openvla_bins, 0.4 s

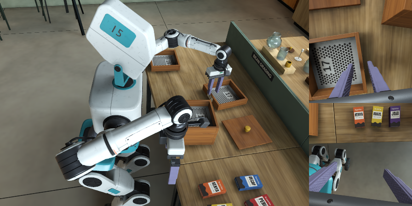R 54 201 861, -4 71 70, 2 71 -71, 128. L 334 -68 1443, -4 71 71, -95 20 -25, 40. Base. Camera 1029, 4 -71 -70

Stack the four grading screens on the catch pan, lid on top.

128 128 128 128 128 128 255 126 150 149 128 129 127 79 128 128 128
